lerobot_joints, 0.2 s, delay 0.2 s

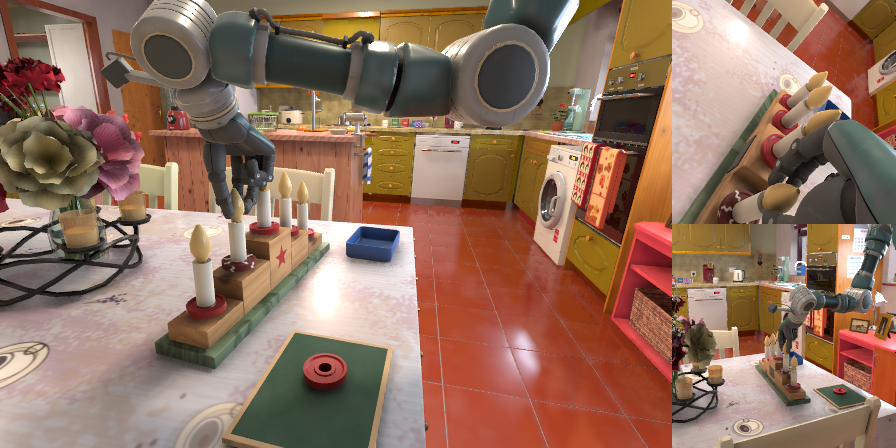R joints 21 -2 -13 77 -33 -110 102, 516 -183 168, 0 1 -100, -15 -99 -1, 16, tips 15 31 124, 24 62 125, 6 62 125, -10 40 62, -21 39 56. Torso joints 915. Base. Camera 314 284 297, 12 -95 -30, -99 -13 2
{"j1.pos": 21.4, "j2.pos": -2.0, "j3.pos": -12.6, "j4.pos": 77.4, "j5.pos": -33.3, "j6.pos": -109.7, "j7.pos": 102.2, "grip.pos": 17, "thumb_x.pos": 15.4, "thumb_y.pos": 30.6, "thumb_z.pos": 123.9, "index_x.pos": 24.0, "index_y.pos": 62.1, "index_z.pos": 125.0, "middle_x.pos": 6.1, "middle_y.pos": 61.7, "middle_z.pos": 124.5, "ring_x.pos": -9.9, "ring_y.pos": 40.1, "ring_z.pos": 61.7, "little_x.pos": -20.8, "little_y.pos": 39.1, "little_z.pos": 55.7, "t1.pos": 915.1, "forward.pos": 0.0, "left.pos": 0.0, "turn_left.pos": 0.0}

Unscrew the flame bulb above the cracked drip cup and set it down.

{"j1.pos": 16.5, "j2.pos": 3.1, "j3.pos": -17.5, "j4.pos": 86.0, "j5.pos": -29.3, "j6.pos": -102.1, "j7.pos": 88.5, "grip.pos": 1, "thumb_x.pos": 18.3, "thumb_y.pos": 59.5, "thumb_z.pos": 111.6, "index_x.pos": 20.8, "index_y.pos": 46.2, "index_z.pos": 119.2, "middle_x.pos": 5.9, "middle_y.pos": 47.8, "middle_z.pos": 118.6, "ring_x.pos": -9.8, "ring_y.pos": 41.1, "ring_z.pos": 57.1, "little_x.pos": -20.8, "little_y.pos": 39.7, "little_z.pos": 52.5, "t1.pos": 915.2, "forward.pos": -0.1, "left.pos": 0.0, "turn_left.pos": 0.0}
